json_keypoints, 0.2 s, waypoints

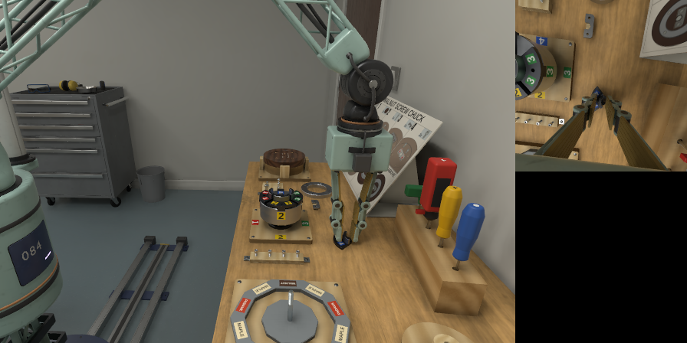R 909 9 22, 0 0 -100, 100 -1 0, 24. Camera 731 -645 432, -4 93 -38, 100 5 0
{"arm": {"points": [909.9, 9.4, 141.7, 887.5, 9.0, 21.8, 931.4, 8.7, 21.7]}}

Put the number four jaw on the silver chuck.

{"arm": {"points": [909.7, 8.5, 139.7, 887.5, 9.1, 19.8, 931.4, 8.6, 19.7]}}
